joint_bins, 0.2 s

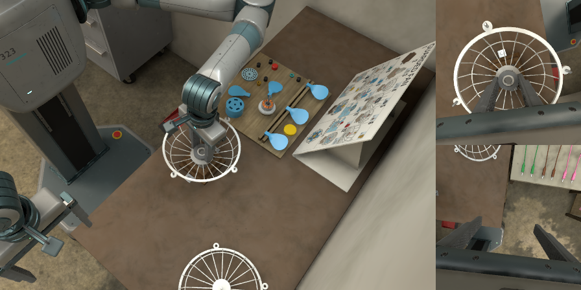R joints 103 52 -82 118 -74 102 -112, 507 -269 237, 0 0 -100, 0 -100 0, 128. L joints 84 36 -83 116 88 -95 160, 529 143 84, -1 0 -100, -99 16 1, 46. Torso joints 653. Base. Camera 841 -210 952, -29 40 -87, 78 63 3

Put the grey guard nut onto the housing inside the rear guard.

128 128 128 128 128 128 128 255 128 128 127 128 127 128 48 75 129 128 128 128
